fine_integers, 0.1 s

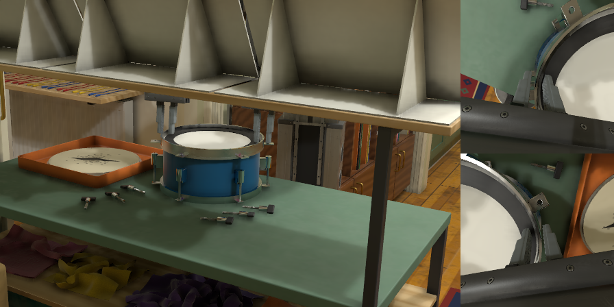R 430 -310 965, 13 0 -99, 0 -100 0, 20. L 430 -48 965, 14 -1 -99, 0 -100 1, 20. Base. Camera 2031 296 1386, -93 -25 -27, -27 96 3
43024,-31019,96493,31334,34,2079,1972,42978,-4843,96471,31252,86,2150,1976,0,0,0

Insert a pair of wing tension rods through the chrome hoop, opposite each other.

43035,-31033,97870,31271,40,2174,4972,42996,-4865,97855,31256,85,2149,4976,7,0,2
